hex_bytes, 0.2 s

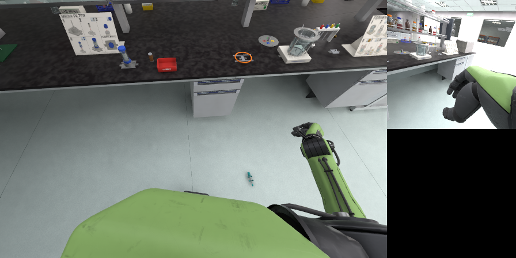R 499 605 328, 0 88 47, 86 -24 45, 29, tips 15 25 124, 24 69 125, 6 70 125, -10 40 65. Base. Camera 1652, 0 87 49, 100 0 0

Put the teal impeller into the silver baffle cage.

69585B82581E956931ACB800800800800800800800800800800800800800800800
